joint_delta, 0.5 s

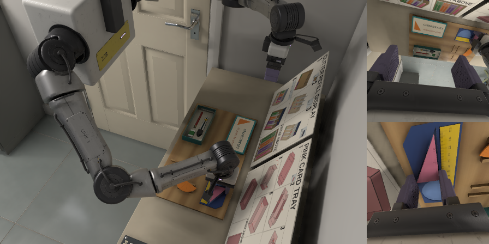R joints 44 30 -55 86 53 -91 131, 544 -190 37, 1 5 -100, -100 -2 -1, 37. L joints 88 19 -73 76 84 -105 56, 606 84 350, 0 0 -100, 0 -100 0, 94. Torso joints 404. Base. Camera 663 -805 1048, -25 61 -75, 93 37 -1

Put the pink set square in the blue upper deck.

R494497501493493507510498 B500500500
